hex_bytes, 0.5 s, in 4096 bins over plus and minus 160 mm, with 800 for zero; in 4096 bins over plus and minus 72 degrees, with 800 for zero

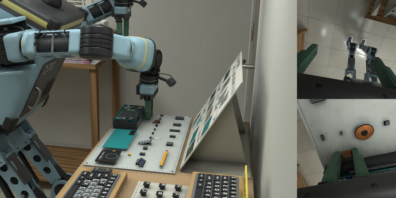R 9 536 1563, 0 100 -1, -19 -1 -98, 24. L -103 300 1893, 0 100 0, -17 0 -98, 110. Base. Camera 1405, 0 29 96, 100 -1 0

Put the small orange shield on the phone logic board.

7FE7FD822800800800E69800800800800800800000800800800
